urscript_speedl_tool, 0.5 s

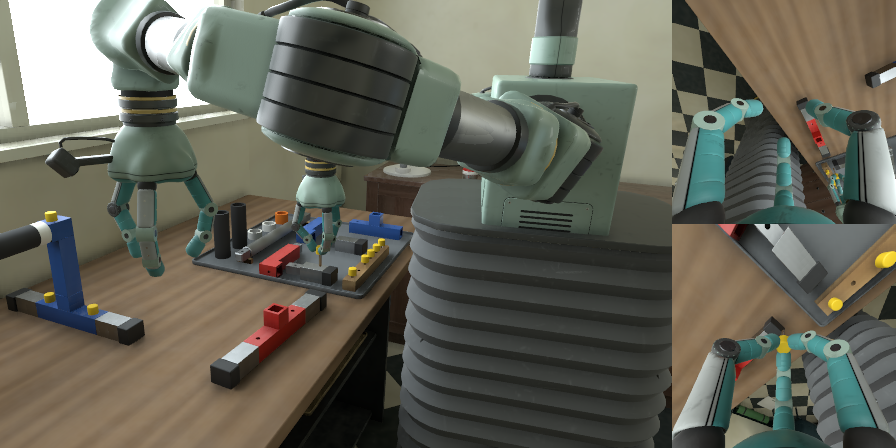R -24 362 940, 1 100 0, 98 -1 -18, 10, tips 0 -14 144, 11 7 144, -11 6 144. L -198 220 545, 0 100 0, -92 0 40, 56, tips 0 37 146, 31 -18 146, -31 -18 146. Base. Camera 1280, 1 32 95, 100 -2 0

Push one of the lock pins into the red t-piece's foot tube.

speedl(in_tool([-0.172, -0.043, 0.037, 0.00, 0.00, -0.33]), a=5) # right
rq_move(213) # right
set_thumb([0.000, 0.000, 0.000]) # right
set_index([0.000, 0.000, 0.000]) # right
set_middle([0.000, 0.000, 0.000]) # right
speedl(in_tool([0.000, -0.001, 0.000, 0.00, 0.00, 0.00]), a=5) # left
rq_move(154) # left
set_thumb([0.000, 0.000, 0.000]) # left
set_index([0.000, 0.000, 0.000]) # left
set_middle([0.000, 0.000, 0.000]) # left
set_base([0.000, 0.000, 0.000])
